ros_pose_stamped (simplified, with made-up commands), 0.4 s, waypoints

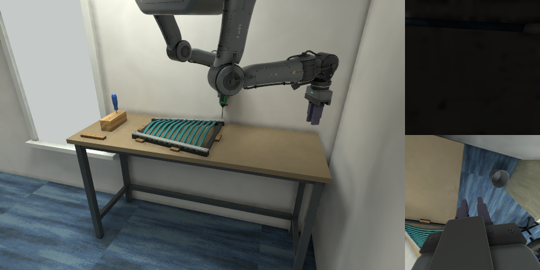R 300 -391 286, 0 0 -100, -61 -79 0, 23. L 534 252 197, 1 3 -100, 37 -93 -3, 47. Base. Camera -630 -729 641, 64 64 -42, 71 -71 0
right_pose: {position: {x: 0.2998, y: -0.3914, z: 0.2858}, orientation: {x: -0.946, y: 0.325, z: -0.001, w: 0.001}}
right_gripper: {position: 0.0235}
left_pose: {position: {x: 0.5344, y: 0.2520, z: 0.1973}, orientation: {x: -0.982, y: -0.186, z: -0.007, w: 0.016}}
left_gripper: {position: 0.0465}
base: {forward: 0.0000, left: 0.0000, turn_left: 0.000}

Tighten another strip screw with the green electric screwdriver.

right_pose: {position: {x: 0.3011, y: -0.3915, z: 0.2863}, orientation: {x: -0.946, y: 0.324, z: -0.002, w: 0.001}}
left_pose: {position: {x: 0.5371, y: 0.2541, z: 0.1911}, orientation: {x: -0.983, y: -0.184, z: 0.000, w: -0.001}}
left_gripper: {position: 0.0367}
base: {forward: -0.0001, left: 0.0001, turn_left: 0.000}
